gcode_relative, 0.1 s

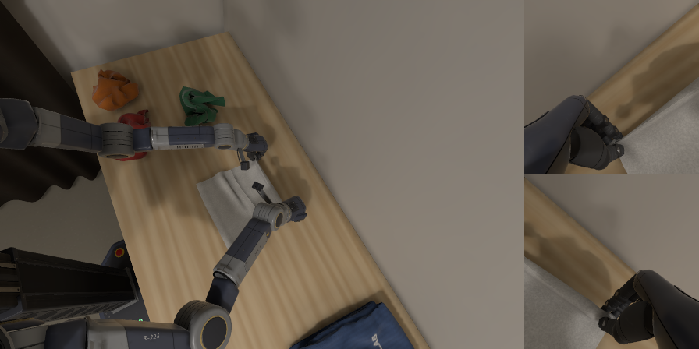R 668 -118 57, 4 0 -100, 100 6 4, 2, tips 18 35 125, 22 52 126, 4 51 127, -12 47 122, -28 49 109. L 664 122 56, 4 0 -100, -100 4 -4, 2, tips 16 -34 126, 22 -52 126, 3 -51 126, -13 -46 122, -27 -49 110. Base. Camera 388 -263 950, 27 32 -91, 88 -46 10

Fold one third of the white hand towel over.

T1 G91 G1 X-0.4 Y0.1 Z11.9 A0.1 B-1.2 C-0.1 S0.0
T2 G91 G1 X-0.8 Y0.0 Z11.9 A0.0 B-1.0 C0.0 S0.0
